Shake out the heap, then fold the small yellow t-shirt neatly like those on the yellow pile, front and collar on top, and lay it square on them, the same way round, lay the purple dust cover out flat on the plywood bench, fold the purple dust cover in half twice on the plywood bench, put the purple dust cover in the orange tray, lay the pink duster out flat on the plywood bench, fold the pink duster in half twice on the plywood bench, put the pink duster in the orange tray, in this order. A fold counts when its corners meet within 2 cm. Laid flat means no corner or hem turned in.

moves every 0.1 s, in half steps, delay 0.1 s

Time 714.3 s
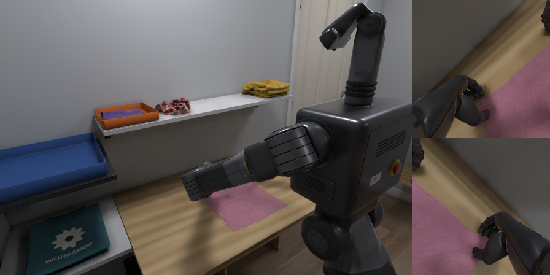C520 R549679544499600501437498578035t514522624i521572625m504571625r487572622l472574609e635613492 L492679511499600502539502408034t515478625i521429625m504429625r487428622l473426609e490604414

Rt501500501 L499510497
R503510499 L499508497
Rt502501501
R504508498t501501500r500497500l500497500 Lt501498500m500501500r500504500l500504500
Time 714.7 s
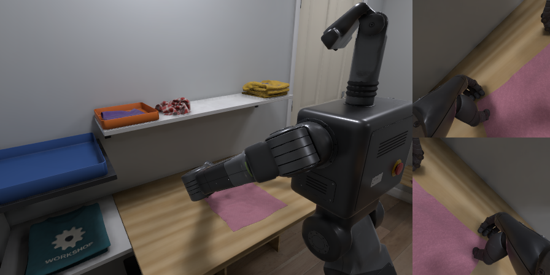C520 R549679544499600501437499578035t514522624i521572625m504571625r487572622l472574609e635613492 L492679511500600502539502408033t515477624i521429625m504429625r487428622l473426609e491604414

R505508496t501506499i500497500m500498500r500494500l500494500 L500508496t501493499i500503500m500502500r500506500l500506500
R505508496t501503500i500498500r500498500l500498500 L501506494t500496500i500504500m500504500r500503500l500503500
R506508494t501503500i500499500m500499500r500497500l501497500 L502506492t501494499i500502500m500501500r500503500l500503500
Rt502508499i500497499m500498499r500498500l501498500 L501506494t500499500i500501500m500502500
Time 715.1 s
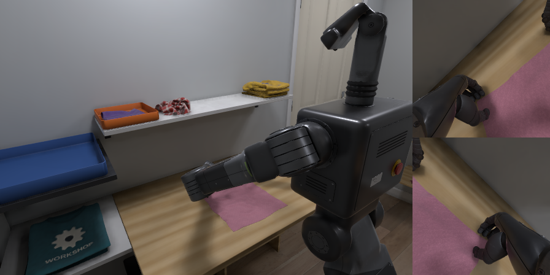C520 R549679543499600501437499578031t514524624i521570625m504570625r487568622l472570609e635613492 L492679510499600502539502408029t515475624i521431625m504431625r487433622l473431609e491604413

R506508494t501504500i500496500m500496500l500498500 L500506493t501499500i500501500r500504500l500504500
R506506494t501504500i500496500m500495500r500497500l500497500 L500506493t501493499i500504499m500503499
R506506494i500497501 L502506492t502487497i500507498m500504499r500503500l500503500
R505506496i500499500m500499500r500496500l500496500 L502506492t502485496i500508498m500505499
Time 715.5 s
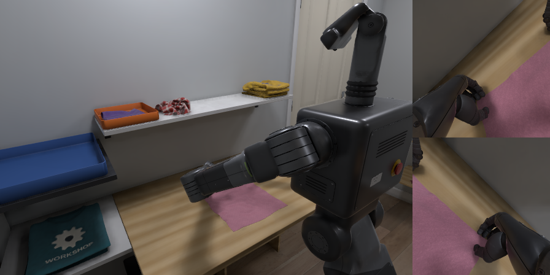C520 R550679543499600501437499578023t514529624i521566625m504566625r487565622l472568609e636614492 L493679509500600502539502408024t515472624i521433625m504433625r487436622l473434609e490605413

Rt501508498i500496499m500498499r500496500l500496500 Li500506499m500504499r500502500l500502500
R504508498t502514497i500492498m500496499 Lt501493498i500504499m500503499r500502500l500502500
Rt502515496i500492498r500498500l500498500 Li500504500m500503500r500503500l500503500
Rt502511497m500497499l500498500 Lt500496499
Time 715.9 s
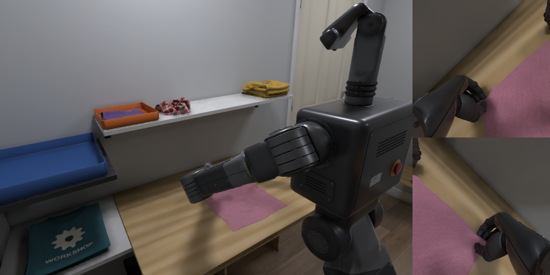C520 R550680542499600501437499578013t515535622i521562624m504563625r487561622l473563609e637614492 L493680509499600502539502408005t516459620i521441623m504438624r487438622l473436609e490605412

R504504498t501504499i500497499m500497500r500497500l500497500 Lm500502500r500502500l500502500
Rt500498501i500499500m500499500 L500504496t500498500m500502500r500502500l500502500
Rt499496502i500501501m500500501 Lt500501501i500501500r500502500l500502500
Rt499495502r500498500l500499500 Lt499503501i500500501m500501500r500502500l500502500
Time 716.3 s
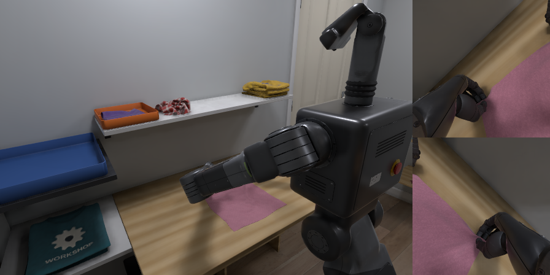C520 R550680542499600501437498578002t516543621i521558624m504560624r487558622l472560609e637614492 L493680509499600503539503408004t516459621i521441624m504439624r487441622l472439609e490605412

Rt499495502m500500501l500499500 Lt499503501
Rr500498500l500498500 Lt499503501r500501500l500501500
Rt500495502i500501501 Lt500503501i500498500r500501500l500501500
Lt500503501
R505504496502500501500t500499501i500499500m500499500 L501504494502500501500t500499500i500499500
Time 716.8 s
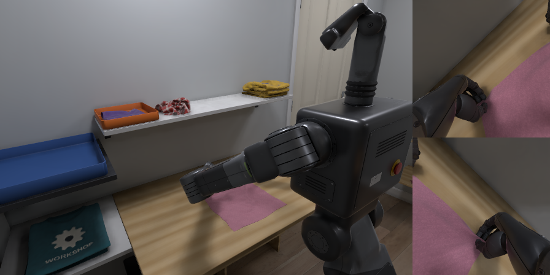C520 R550680542499600501437498578004t516540622i521558624m504560625r487556622l472558609e637614492 L493680509499600503539503408007t516462622i521442624m504440624r487443622l472441609e490605412

R506506494509500505500t500505498i500496499m500497499r500499500l500499500 L502504492507500504500t501494499i500504500m500502500
R506506494512500507500t501511496i500493497m500495498 L502506492513500506500t501489497i500507498m500503499
R507506493513500510500l500499500 L502506492515500507500m500503499
R505504496511500509500 L501504494513500506500t501491497i500507498m500504499r500502500l500502500
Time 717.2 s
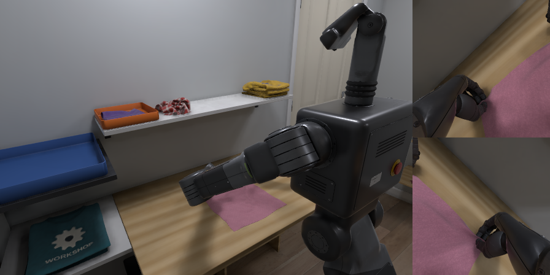C520 R551680542496600506437493577000t516542622i521557624m504558624r487555622l472557609e639616491 L493680509497600507539508408003t516459622i521442625m504441624r487444622l472442609e489606409

L501504494
Ri499494498
R503506499 Lt502492497i499507498m500503499r500501500
L499506497m500504499l500501500
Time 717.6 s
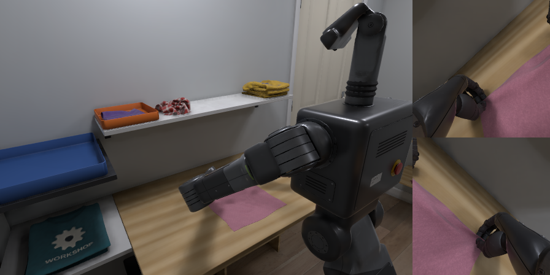C520 R551680542491599511438486577000t516543621i521557624m504558624r487555622l472557609e642617489 L493680508495599514539514409000t514457622i521442625m504442624r487446622l472444609e489609407

Ri500493498 Lr500501500
Rr500499500 Li499508498
Lt502491497r500501500
Rl500499500 L500506496l500501500
L500506496i500508497m500504499r500501500
Lt502490497
R504504498 L500504496i500509497r500501500
R505498496m500496499 L501498494
R506490494 L502490492t502490496m501505498r500501500l500501500
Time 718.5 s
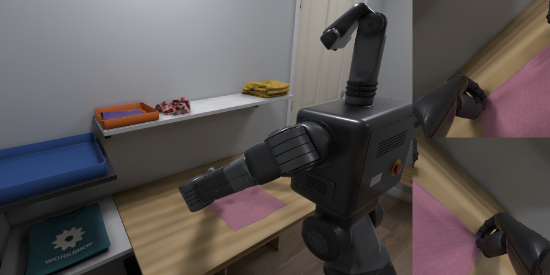C520 R551680542492599511438486577000t516543622i521557624m504558624r487554622l472556609e642617489 L493680508495599513539514409000t515457622i521442625m504443625r487447622l472445609e489609407

R507476493 L505478491r500501500
R505464491t501509497 L505466491i499510497
R506460490i499493498 L506458490m500505498r500501500
R507462488r500499500 L507460488t502489496
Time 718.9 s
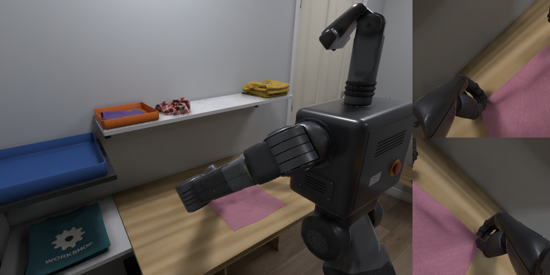C520 R552675540492599511438486577000t516543622i521557625m504557625r487554622l472556609e644617489 L494675507495599513539514409000t515457622i522443626m505444625r487448622l472446609e487608405

R506468490l500499500 L505468489l500501500
R507476493t501510496i500492497 L504478490i499510496
Rm501496499 L503488495r500501500
R501494498 Lm500505498
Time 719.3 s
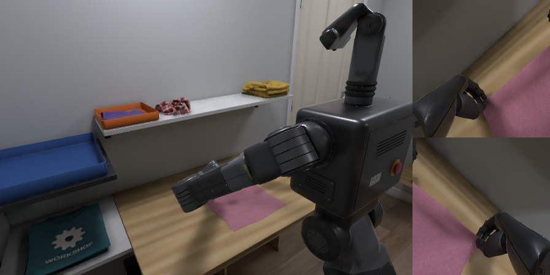C520 R553670539492599511438486577000t515543622i521557625m504557625r487553622l472555609e647615490 L495670505495599513539514409000t515458623i521443626m504444625r487449622l472447609e485606403

hold
hold
hold
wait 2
R504488493 L503488495
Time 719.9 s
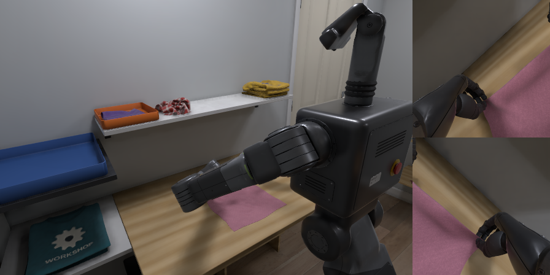C520 R553670539492599511438487577000t516542622i521557625m505557625r487553622l472555609e647615490 L495670505495599513539514409000t515458623i521443626m504445625r487450622l472447609e485605402

R506478490 L504476490500498500500
R509466482 L508464484
R512462477 L511460478
R515460472501502503500 L513460475e482482484
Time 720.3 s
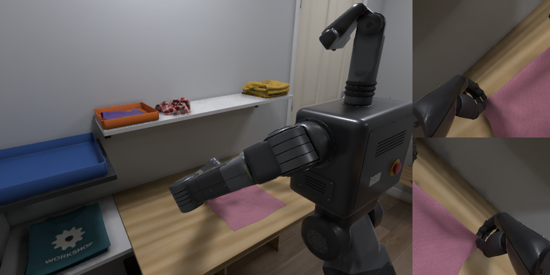C520 R554665536492599511438486577000t516542622i521557625m505557625r487553622l472555609e649615491 L496665503495599513539514409000t515458623i521443626m504445625r487450622l472447609e483604401

R516464470 L514464473
R517466468 L516468470502498501500
R518470467502500501500 L519470465
R520472463e527496498 L519472460502500501500
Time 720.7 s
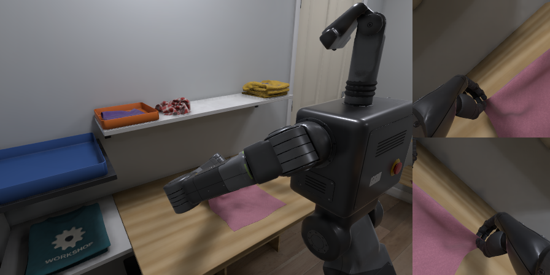C520 R557658530491599512439485578000t516542622i521557625m505557625r487553622l472555609e654614490 L499658497494599514540515410000t515458623i521443626m504445625r487450622l472447609e480602397

R521476459503500502500e527496498 L521474459503500502500
R522482457 L521482459
R523490458502502501500 L522490457502498501500
R523494458502502501500 L523496458502500501500
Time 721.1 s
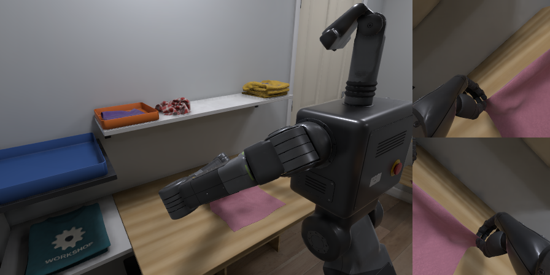C520 R561654522489598514439483577000t516542622i521557625m505557625r487553622l472555609e660614489 L503654489493599516540517410000t515458623i521443626m504445625r487450622l472447609e478602391

R523498458503502502500r500499500 L524498456503500502500
R524500456 L523500455e496502472
R523500455502500501500 L523500455502498501500e495500474
R523500455501500503500 L522500457502498501500
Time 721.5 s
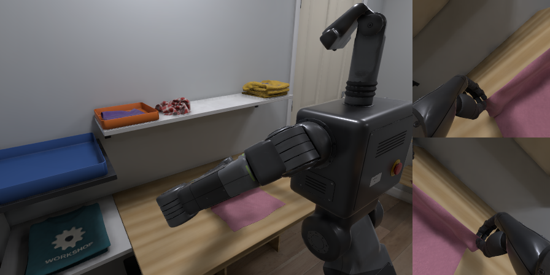C520 R566654514488598515440481578000t516542622i521557625m505557625r487552622l472555609e665615486 L507653480492598518540519411000t515458623i521443626m504445625r487450622l472447609e477603385

R523502458503500502500 L523502458504500500500
R522506460503500502500 L522508457
R519514460 L521514459502500501500
R519522460502502501500 L519522460502498501500
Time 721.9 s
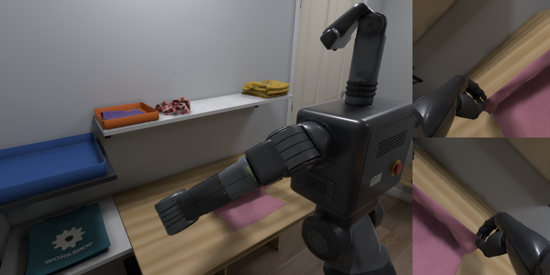C520 R570655505486598517440478577000t516542622i521557625m505557625r487552622l472555609e670617482 L512655472491598520541522411000t515458623i521443626m504445625r487450622l472447609e477604379

R520528463502502501500 L520528463502498501500
R519532465503500502500e521508478 L519530465503500502500
R520532468503500502500 L518530467503500502500
R516532470 L516532470e509512482
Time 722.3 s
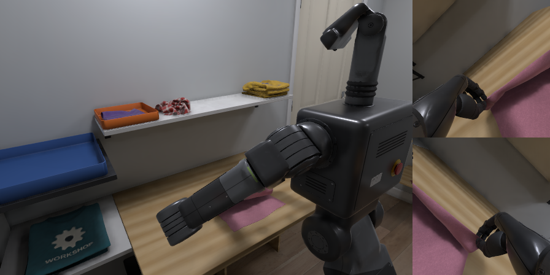C520 R574661498486597519441476577000t516543622i521557625m505557625r487552622l472555609e674619477 L516660465490597522541524412000t515458623i521443626m504445625r487450622l472447609e479607373

R515534472 L515534472e508510486
R516536474502500501500 L514536473502500501500e511512486
R515538476 L515538476
R511530481 L511532481502500501500
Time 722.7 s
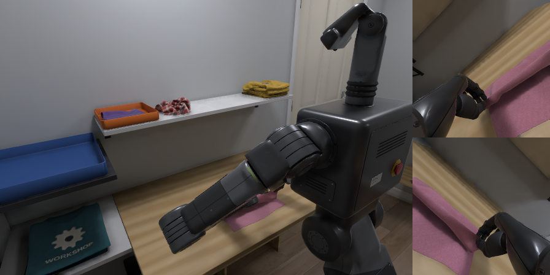C520 R577668492485597520442475577000t516543622i521557625m505557625r487552622l472555609e678621472 L519668459489597523541525412000t515458623i521443626m504445625r487450622l472447609e481610370

R507522488 L507522488
R503512495 L503510495
hold
hold
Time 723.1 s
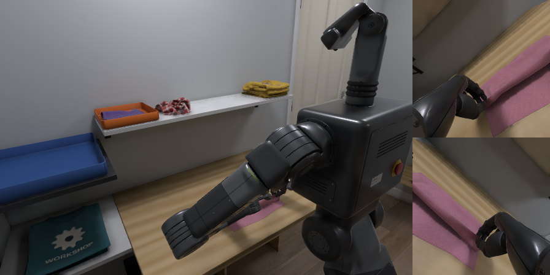C520 R579672490485597520442474577000t516542622i521557625m505557625r487552622l472555609e679622469 L520672457489597523541526412000t515458623i521443626m504445625r487450622l472447609e482612368

L500500500
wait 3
R500498504502500501500 L498500503
hold
hold
R500500500
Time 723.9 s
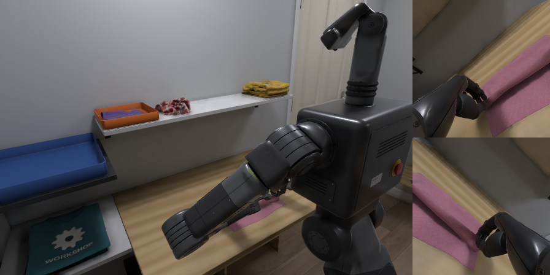C520 R578672490484596521442474577000t516542622i521557625m505557625r487552622l472555609e679622469 L520672457489597523541526412000t515458623i521443626m504445625r487450622l472447609e483612368

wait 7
R497488505 L498490503
R493474512 L495480509
R490460520 L492470514
R487454525 L490464517
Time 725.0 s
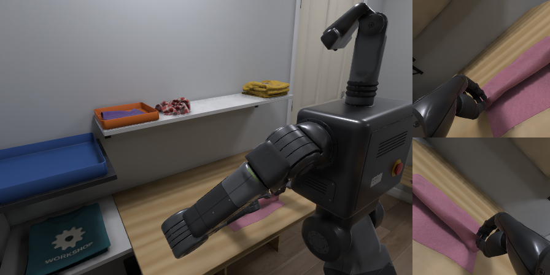C520 R578670491484596521442474577000t516542622i521557625m505557625r487552622l472555609e679622470 L519670458489597523541526413000t515458623i521443626m504445625r487450622l472447609e482612368

R483452527 L488462520
R481452531e481488531 L486464522
R479454534e480486532 L486468522
R478454536e479488531 L486470522
